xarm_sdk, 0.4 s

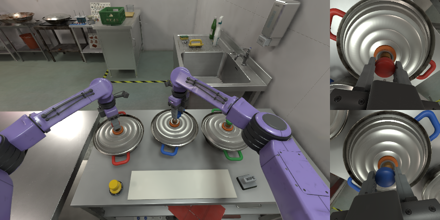R 627 -85 174, 0 0 -100, -69 72 0, 38. L 593 223 153, 0 0 -100, 87 50 0, 38. Base. Camera 133 -3 683, 72 -3 -70, -4 -100 0
right.set_servo_cartesian([626.7, -85.3, 174.1, -179.9, -0.3, -136.3])
right.set_gripper_position(345)
left.set_servo_cartesian([592.8, 222.8, 153.4, -179.8, 0.0, 120.0])
left.set_gripper_position(346)
base.move(0.0, 0.0, 0.0)

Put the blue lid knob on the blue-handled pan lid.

right.set_servo_cartesian([631.1, -74.0, 172.6, -179.8, 0.1, -130.8])
right.set_gripper_position(0)
left.set_servo_cartesian([592.6, 222.6, 154.2, -179.8, 0.0, 120.1])
left.set_gripper_position(0)
